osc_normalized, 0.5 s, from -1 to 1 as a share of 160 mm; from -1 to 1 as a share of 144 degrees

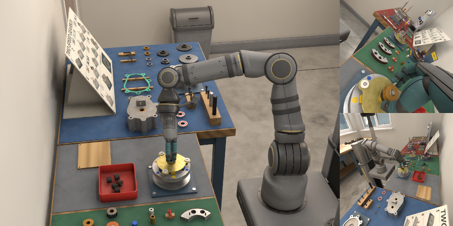R 394 -63 109, 1 0 -100, 20 98 0, 38, tips 13 14 104, 20 65 106, 5 65 105. Base. Camera 547 993 979, -12 -82 -56, -99 15 -1

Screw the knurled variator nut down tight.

[0.005, -0.004, -0.006, -0.003, 0.001, 0.237, 0.05, 0.000, 0.000, 0.000, 0.000, 0.000, 0.000, 0.000, 0.000, 0.000, 0.000, 0.000, 0.000]
